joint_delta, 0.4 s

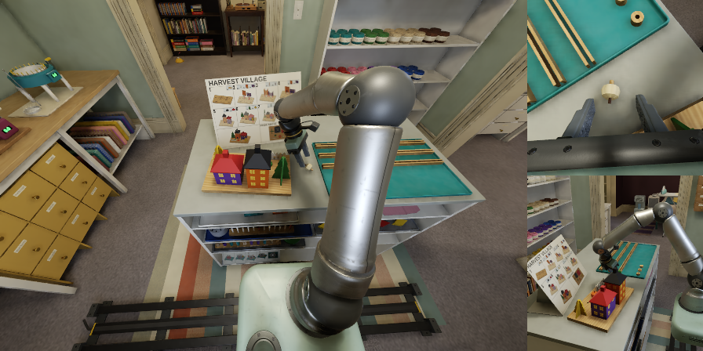R joints 12 30 24 100 -35 75 144, 509 -37 64, -22 -43 -88, -89 45 0, 56. Torso joints 485. Base. Head -2 51. Camera 8 148 590, 62 -2 -78, -3 -100 0

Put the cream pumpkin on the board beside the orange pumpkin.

R477522490489481522520500
